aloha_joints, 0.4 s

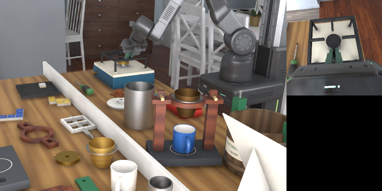R joints 24 41 110 -74 36 -48, 444 -329 904, -1 -62 -79, -100 2 0, 8. Torso joints 453. Base. Camera 1314 1323 1403, -47 -81 -34, -87 49 4
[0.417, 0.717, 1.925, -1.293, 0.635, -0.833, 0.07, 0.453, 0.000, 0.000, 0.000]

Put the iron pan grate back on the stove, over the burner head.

[0.418, 0.728, 1.928, -1.317, 0.637, -0.809, 0.00, 0.453, 0.000, 0.000, 0.000]
